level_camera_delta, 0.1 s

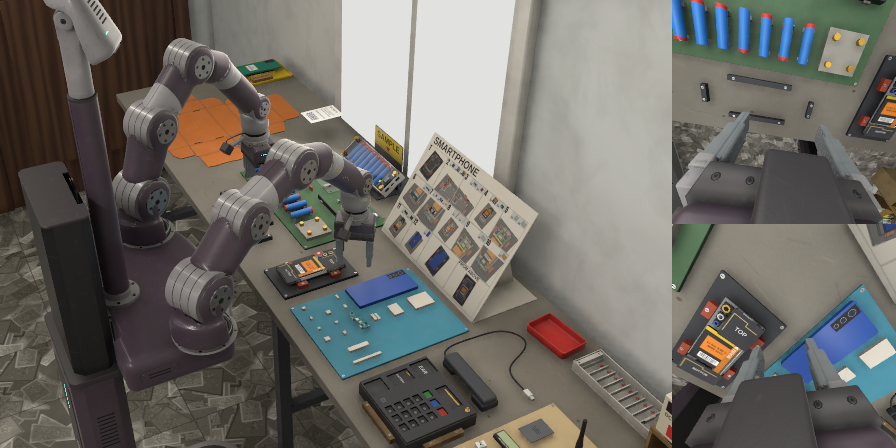R 50 1295 1692, 1 100 0, 99 -1 -14, 60. L -199 1220 1922, 0 100 0, 46 0 -89, 94. Base. Camera 1354, 0 58 82, 100 0 0

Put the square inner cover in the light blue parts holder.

R476500516500462501500 L500500500 B500500500
